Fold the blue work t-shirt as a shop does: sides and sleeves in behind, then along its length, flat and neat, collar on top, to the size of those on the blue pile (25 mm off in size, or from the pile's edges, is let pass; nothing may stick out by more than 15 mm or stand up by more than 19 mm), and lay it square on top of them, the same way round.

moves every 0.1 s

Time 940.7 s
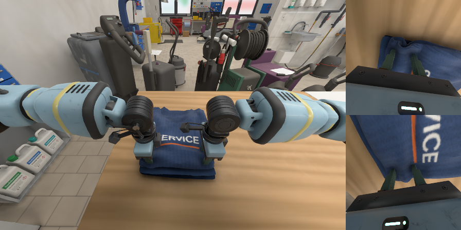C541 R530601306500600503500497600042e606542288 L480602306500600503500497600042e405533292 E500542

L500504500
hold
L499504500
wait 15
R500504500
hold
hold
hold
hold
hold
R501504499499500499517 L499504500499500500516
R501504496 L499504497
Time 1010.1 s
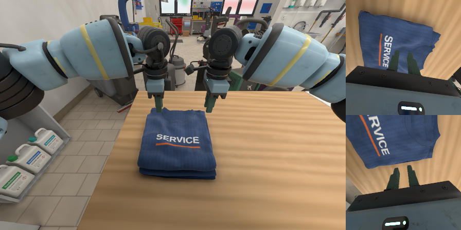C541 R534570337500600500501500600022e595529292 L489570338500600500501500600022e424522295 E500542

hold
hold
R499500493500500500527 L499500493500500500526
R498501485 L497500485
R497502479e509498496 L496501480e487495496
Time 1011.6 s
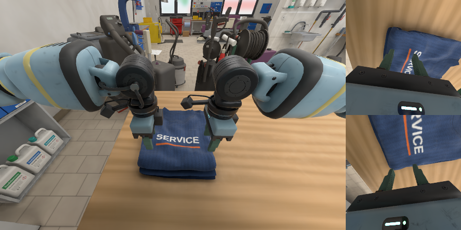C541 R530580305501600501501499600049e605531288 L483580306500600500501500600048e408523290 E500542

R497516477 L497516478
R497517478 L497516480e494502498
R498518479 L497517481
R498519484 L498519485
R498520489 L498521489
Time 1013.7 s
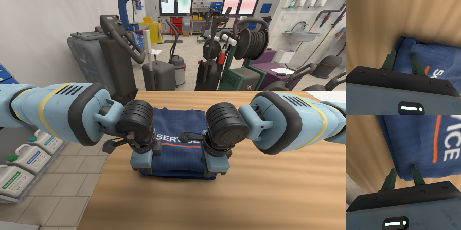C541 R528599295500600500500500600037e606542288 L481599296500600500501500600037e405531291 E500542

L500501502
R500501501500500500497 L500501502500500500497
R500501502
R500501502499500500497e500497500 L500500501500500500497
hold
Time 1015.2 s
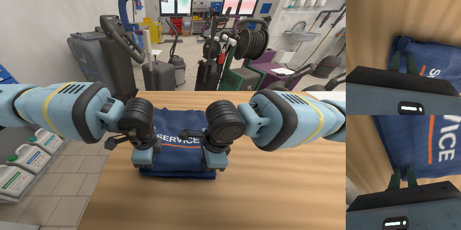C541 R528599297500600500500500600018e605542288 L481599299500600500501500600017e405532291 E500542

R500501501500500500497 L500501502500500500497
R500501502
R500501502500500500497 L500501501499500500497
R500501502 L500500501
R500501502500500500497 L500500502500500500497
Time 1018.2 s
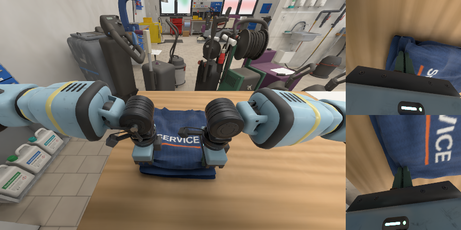C541 R528599299500600500500500600003e605542289 L481599300500600500501500600002e405532292 E500542

R501498500 L499497499
R500496500 L499496499
R500496499 L500495498
R500496498 L500496498
R500496498 L500497497
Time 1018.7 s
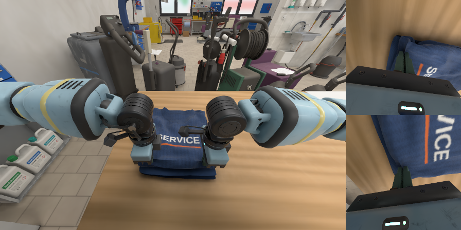C541 R528598298500600500500500600003e605541288 L481597300500600500501500600002e405531291 E500542

R500497497 L500498496
R500498496 L500498495
R501499495 L500499494
R500499495 L500499494
R500499494 L500499494
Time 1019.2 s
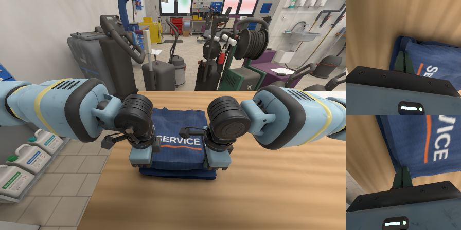C541 R529596296500600500501500600003e606540288 L481596297500600500501500600002e404530291 E500542

R500499493 L500499493
R500499493 L500499492e499495499
R500499493 L500499492
R500500493 L500500492
R500500493 L500500493
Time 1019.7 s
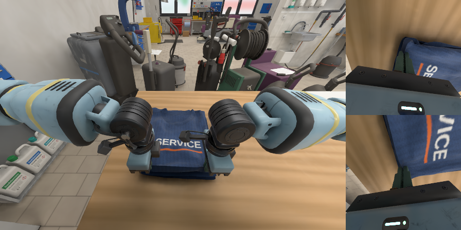C541 R529596292500600500500500600003e606540288 L481596293500600500501500600002e404529291 E500542

R499500493 L500500494
R499500494 L500500495
L500500497
hold
hold
hold
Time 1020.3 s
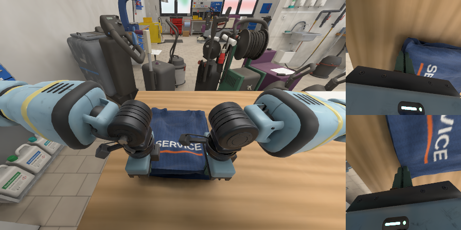C541 R528596290500600500500500600003e606540288 L481596291500600500501500600002e404529290 E500542

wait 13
R500500498 L500500498
R500500497 L500500496
R500500496 L501500495
R500500495 L501500495
R500501494 L500500494
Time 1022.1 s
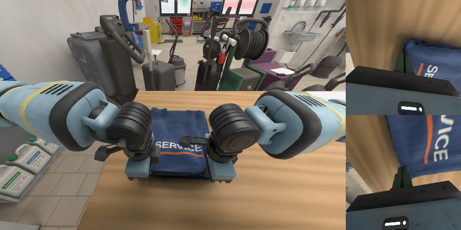C541 R528596289500600500500500600003e606540288 L481596289500600500501500600002e405529291 E500542

R500501494 L500500494
R500500494 L500500494501499500500
R500500494 L500500493
R500500494 L500501493500500500500
R500500494499501500500 L500501494
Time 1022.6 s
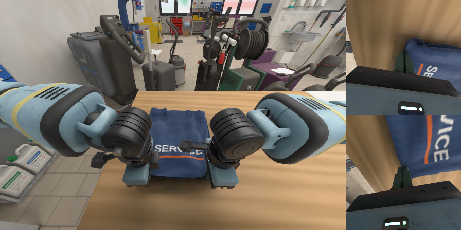C541 R528596285500600500500500600003e606541288 L481596285500600501500499600002e405529291 E500542

R500500494e500497500 L500500494
R500501494 L500500494
R500500495 L500500495
R500500497 L501500496
R500500498
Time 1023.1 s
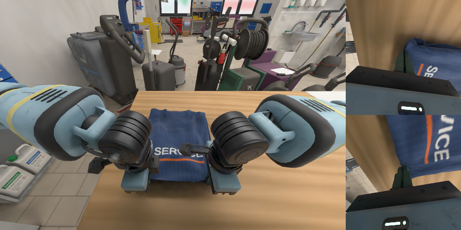C541 R528596283500600500501500600003e606540288 L481596283500600501500499600002e405529291 E500542

hold
hold
hold
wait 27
R500498501 L499498500
R500496501 L499496501
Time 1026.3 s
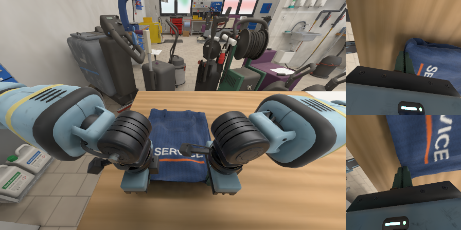C541 R528596283500600500501500600003e606540288 L481596283500600501500499600002e405528291 E500542

R500494501 L500495502
R500494502500499500500 L500494503
R500494503 L499494503
R500495504 L499495504
R500495505 L500495505
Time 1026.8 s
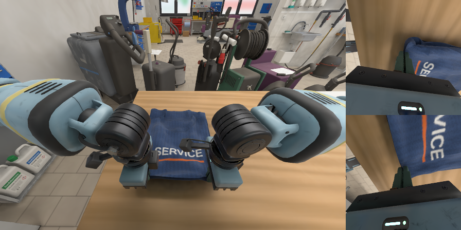C541 R528593284500600499500501600003e606538288 L481593285500600500500500600002e404527290 E500542

R500496506 L500496506
R500497508 L500497508
R500497509 L500497509
R500498509 L500498509e500496499
R500499509 L500499509
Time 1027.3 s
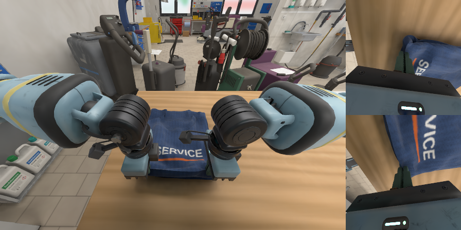C541 R528591289500600499500501600003e606537288 L481591289500600500500500600002e404526290 E500542

R500500509 L500500509
R500501508 L500501508
R500503507 L500503507
R500504506 L500503506
R500503505 L500503505
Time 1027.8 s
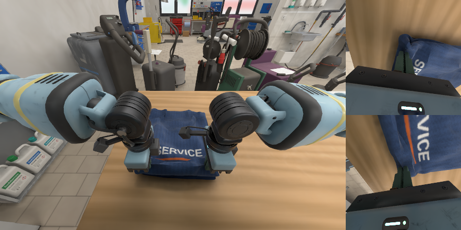C541 R528592293500600499500501600003e606538288 L481592293500600500500500600002e404527290 E500542

R500503504 L500503504
hold
L500501501
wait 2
R500500501
R500500501501500500513 L500500500499500500514
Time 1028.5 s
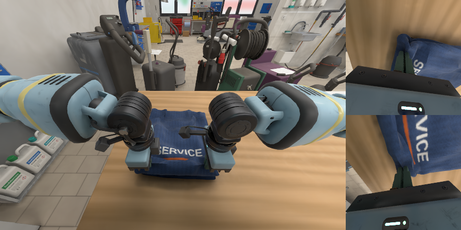C541 R528593293500600499500501600003e606539288 L481593294500600501500499600002e404527290 E500542

R500500501 L500500501
R500500502 L500500502
L500500502
R500500502 L500500502
hold
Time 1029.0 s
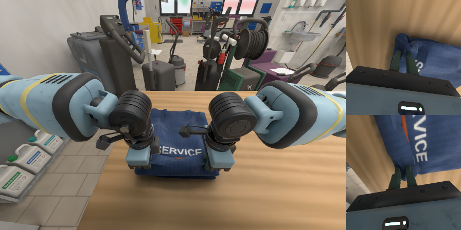C541 R528593294500600500500500600016e606539288 L481593294500600500500500600016e404528290 E500542

L500500501
hold
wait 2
R500492501500500500518 L500492500500501500518
R500483502e501489499 L500483501
R500480503e499486499 L500480503501500500500
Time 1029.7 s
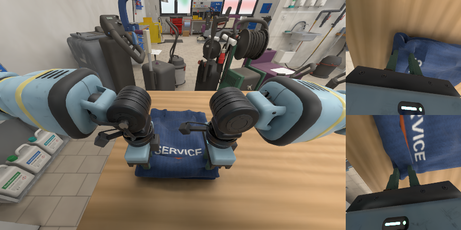C541 R528589295500600500500500600031e606537288 L481589295500600500501500600034e404526290 E500542

R501482505499500500500e500490499 L500482505
R501484513e498492500 L500484513
R501485522 L500484521
R501486531 L499486530
R502489536 L498489536
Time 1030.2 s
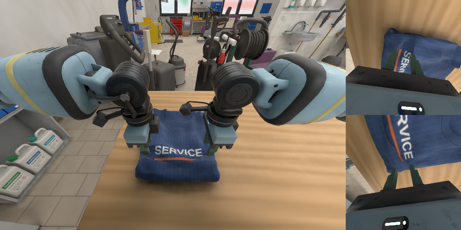C541 R529580304500600499500501600034e605532288 L481580304500600500501500600034e405523289 E500542

R502493538 L498493538
R502496537 L499496537e510499504
R502499535 L499499535
R501501533 L499500533
R501501532e489498505 L499502531
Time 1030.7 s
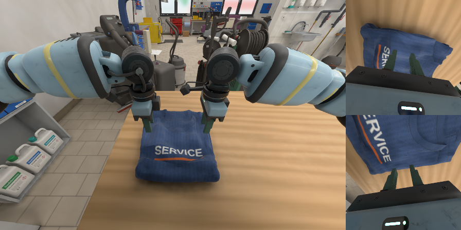C541 R530579323500600499500501600034e599533291 L480578324500600500501500600034e409524292 E500542

R501501531501500500500 L499501530
R501501529 L499502528
R500502526 L500502526
R500502523 L500502523
R500502518 L500502519
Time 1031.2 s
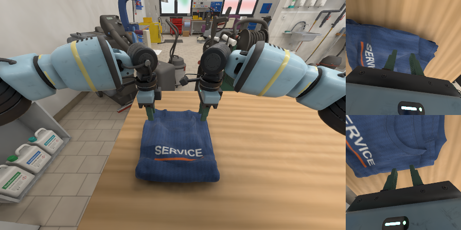C541 R530580338500600499500501600034e593533294 L480579338500600500501500600034e416526294 E500542

R501502511 L500501511
hold
R500500500 L500500500500500500500
hold
hold
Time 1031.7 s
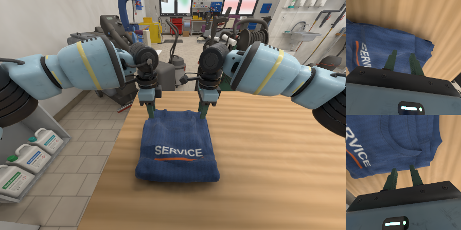C541 R530580341500600499500501600034e591534294 L480580341500600500501500600034e418527295 E500542

R501504501 L498505501
R502509502 L496509503
R503513503 L495513504
R503514504 L494514505
R503516504 L494516504
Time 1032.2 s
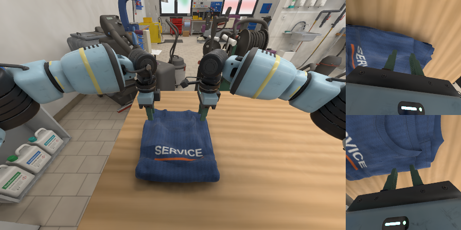C541 R531585342500600499500501600034e592536294 L478585343500600500501500600034e417530295 E500542

R503518503501501500500e502506500 L495518504
R502519502e502506500 L497519503500500501500
R502518502e500507501 L498519502
R501518501 L499518501
R501517501 L499517501
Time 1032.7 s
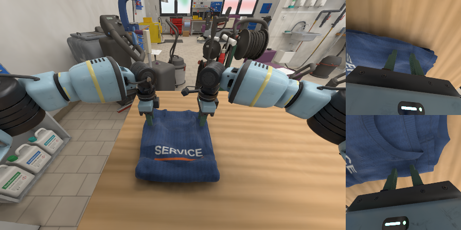C541 R532595344500600500501500600034e592540294 L476594344499600500501500600034e416534296 E500542

R500515500 L500515500
R500511500 L500512500
R500506500 L500507500
R500502500
hold
hold
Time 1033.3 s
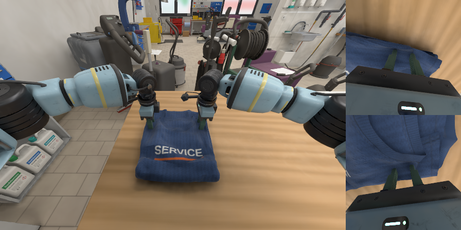C541 R532599344500600500501500600034e593543294 L476600344500600500501500600034e416537296 E500542

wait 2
R500501500 L500501500499500500500
R500502500499499500500 L500502500498500500500
R500504501498499500500 L500503500
R499504501498500500500 L500504500498500499500
R500503500498500499500 L499504501
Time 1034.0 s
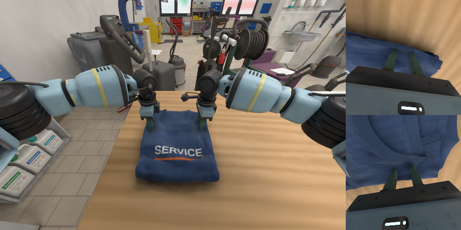C541 R532600344500600498500502600034e592544295 L476600344500600498501502600034e417538296 E500542

R500503500 L499503501498500500500
R500503500499500500500 L500503500
hold
hold
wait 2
R501502500500500500497 L500502500500500500497
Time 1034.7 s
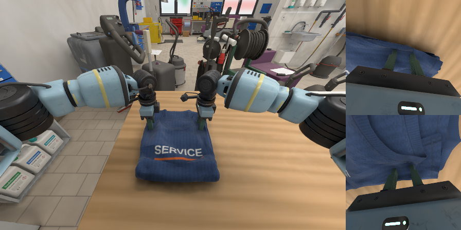C541 R532601344500600497500503600034e591544295 L476601344500600496501504600034e418539297 E500542

R501502499 L500502499
L499502499500499500497
R500502498499500500497 L499501499
L500501499500500500497
R500501498500500500497 L500501499
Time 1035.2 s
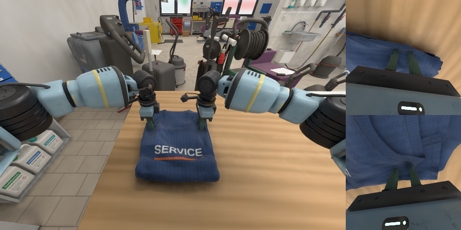C541 R532601343500600496500504600028e591544295 L476601344500600496500504600026e417539296 E500542

L500501499500500500497
R500501499500500500497 L500500498
R500501498 L500500499501500500497
R500501498500500500497 L500501499
R500501498 L500501499500500500497
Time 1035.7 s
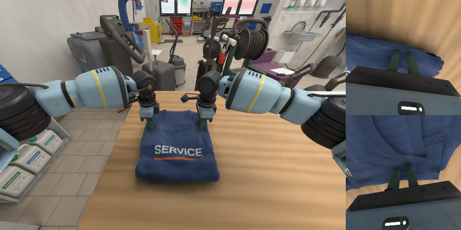C541 R532601342500600497500503600020e592544295 L476601343500600496500504600021e416539296 E500542

R500501499500500500497 L500501498
R500501499 L500501498500500500497
R500501498500500500497
L500501499500500500497
R500501498499500500497 L500501499
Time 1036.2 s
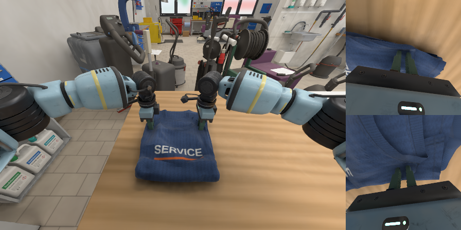C541 R532601342500600497500503600015e593544294 L476601342500600496500504600013e416539296 E500542

L500501499500500500497
R500501499500500500497 L500501498
R500501498 L500501498500500500497
R501501498500500500497
L500500499500500500497
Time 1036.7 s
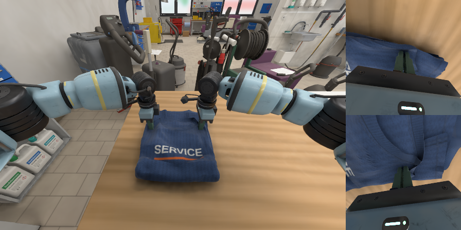C541 R532601341500600497500503600003e593544294 L476601341500600496500504600004e415539296 E500542

R500501499500500500497 Le500497500
hold
L500501500
hold
hold
R500501500500500500507
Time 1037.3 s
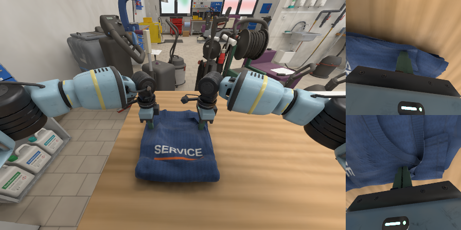C541 R532601340500600497500503600002e593544294 L476601341500600496500504600000e415537296 E500542

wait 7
R500501500500500500504
hold
hold
hold
hold
hold
L500496500499500500500
L499491500498500500500
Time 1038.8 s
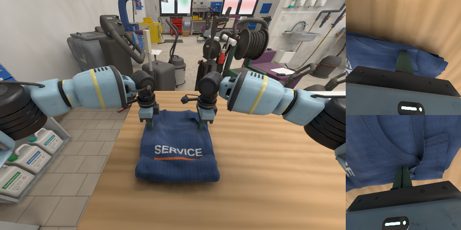C541 R532601340500600497500503600002e593544294 L476600341500600495500505600000e415537296 E500542

L500487501498501501500
L500486501498501501500
L500486500498500500500
L500488500498500500500
L500493500
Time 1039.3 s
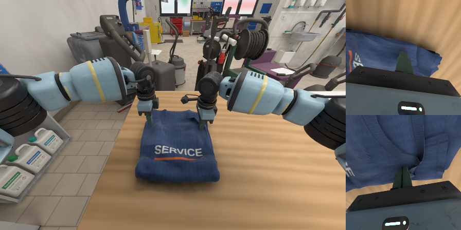C541 R532601340500600497500503600002e593544294 L476593341500600492501508600000e417534296 E500542

hold
hold
L499499502500500500540
L498499503500500499540
L499501503500500499540
L499504502499499500537
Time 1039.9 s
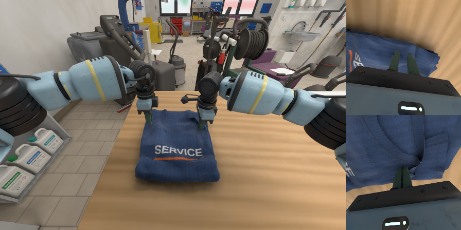C541 R532601340500600497500503600002e593544294 L475593342500600492501508600028e417534296 E500542

L500508501
L500510501500500500500
L500510501
L500509500
L500509500
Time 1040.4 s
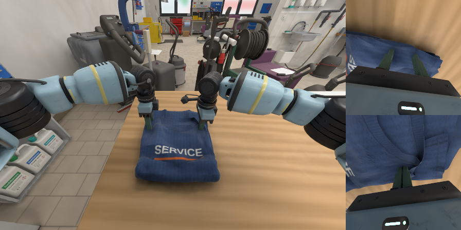C541 R532601340500600497500503600002e593544294 L476597342500600491501509600050e418537296 E500542

L500509500
L500507500
L500506500
hold
L500502500
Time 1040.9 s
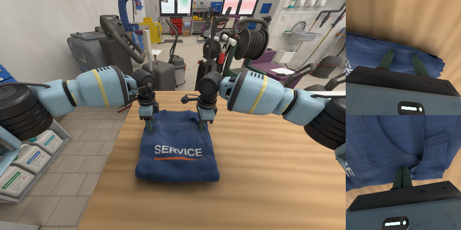C541 R532601340500600497500503600002e593544294 L476601342500600491501509600050e418539296 E500542

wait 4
L500502500
L500503500
hold
L500502500
L500503500
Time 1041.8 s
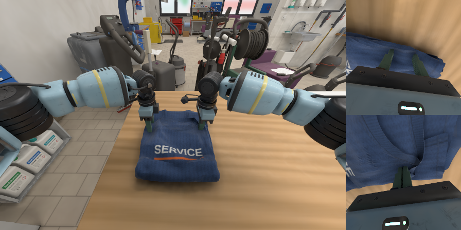C541 R532601340500600497500503600002e593544294 L476601342500600491500509600050e418539296 E500542

hold
hold
hold
hold
L500503500
hold
hold
hold
L500503500
hold
L500504500
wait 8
L499503499500500500497
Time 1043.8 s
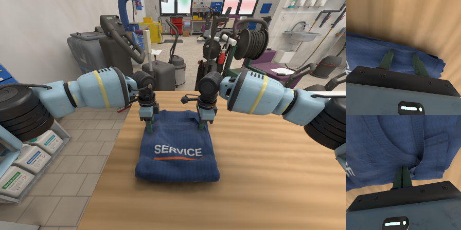C541 R532601340500600497500503600002e593544294 L476602342501600491500509600050e418539296 E500542

hold
L500503498500500501497
hold
L500503498499500500497
L499503498
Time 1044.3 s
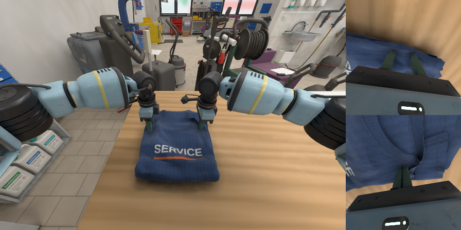C541 R532601340500600497500503600002e593544294 L476602342500600491500509600042e417539296 E500542

L499503498500500500497
L500503497
L500503497500500501497
L500503498
L501503498499500500497
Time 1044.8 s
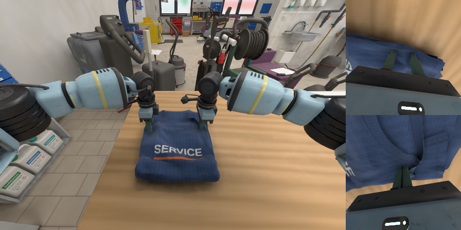C541 R532601340500600497500503600002e593544294 L475602341500600492500508600038e416539296 E500542

L500503497
L500503497500501500497
hold
L500503498499500500497
L500503497
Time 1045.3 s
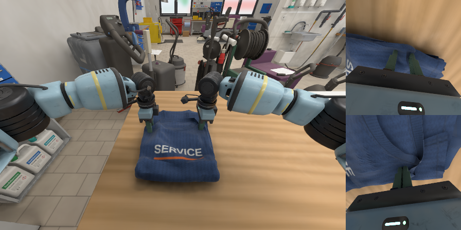C541 R532601340500600497500503600002e593544294 L475602340501600492501508600031e416539296 E500542

L500503497499500500497
hold
L500503498500500501497
L500503497
L500502497500500500497
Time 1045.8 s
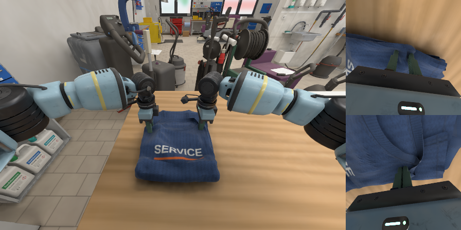C541 R532601340500600497500503600002e593544294 L475602339500600492500508600027e415539296 E500542

L500503497
L500503497499500500497
hold
L500503498499500500497
L500503497
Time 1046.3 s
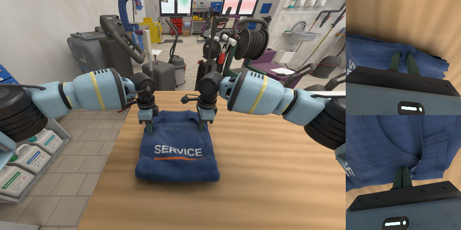C541 R532601340500600497500503600002e593544294 L475602338500600491500509600020e415539296 E500542

L500503497500500500497
L500503497
L500503497499500500497
hold
L500503497499500501497
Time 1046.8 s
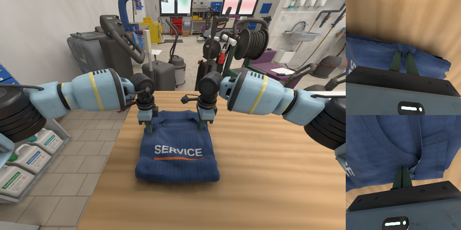C541 R532601340500600497500503600002e593544294 L475602338501600491500509600016e414539295 E500542

hold
L501503497500501500497
hold
L500503498499500500497
L500503499
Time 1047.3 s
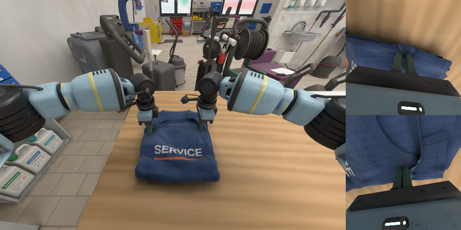C541 R532601340500600497500503600002e593544294 L475602337501600492501508600010e414539295 E500542

hold
hold
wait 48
L500501499500500500497
L500502499500500500497
L500503498499500501497
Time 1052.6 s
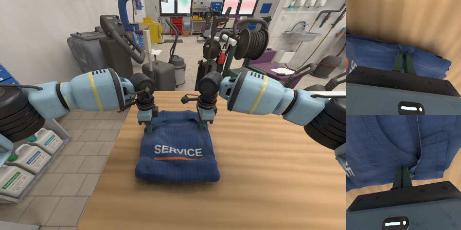C541 R532601340500600497500503600002e593544294 L475602337501600492500508600007e414539295 E500542

L500502498499500501497
hold
hold
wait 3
R500499500 L501499499
R500497500 L501497499
